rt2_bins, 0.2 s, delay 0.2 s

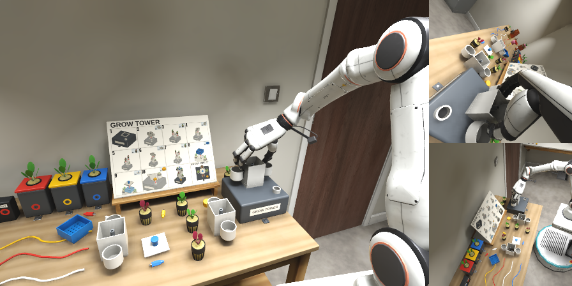R 633 88 185, 39 7 -92, -16 99 0, 88, tips 21 12 177, 34 120 178, 9 120 178, -14 59 84, -31 57 76. Base. Camera -140 394 616, 90 -17 -39, -17 -98 3

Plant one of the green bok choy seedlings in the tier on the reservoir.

0 128 127 129 128 128 128 90 128 128 128 128 128 128 128 128 128 128 128 130 128 128 129 128 128 128
